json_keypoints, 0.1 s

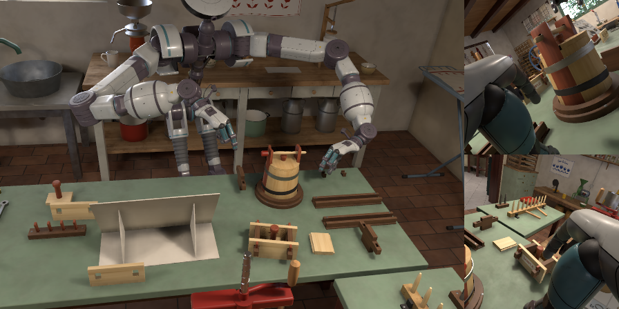R 683 -130 293, 22 33 -92, 96 8 26, 51, tips 21 9 153, 21 107 154, 9 54 93. L 747 331 99, 9 -54 -84, -31 78 -54, 51, tips 21 -9 153, 22 -107 154, 9 -54 93. Base. Camera 1938 -729 1121, -76 37 -54, 41 91 5
{"right": {"points": [656.9, -169.2, 402.8, 649.1, -132.5, 283.5, 717.5, -126.8, 301.9], "thumb": [21.5, 9.0, 152.7], "index": [21.3, 106.7, 154.4], "middle": [8.7, 54.2, 92.6]}, "left": {"points": [735.7, 395.0, 199.5, 735.7, 358.6, 79.7, 757.9, 302.8, 117.8], "thumb": [21.1, -9.2, 153.1], "index": [21.8, -107.4, 154.2], "middle": [8.8, -54.1, 92.8]}, "base": [0.0, 0.0, 0.000]}

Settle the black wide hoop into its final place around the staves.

{"done": true}
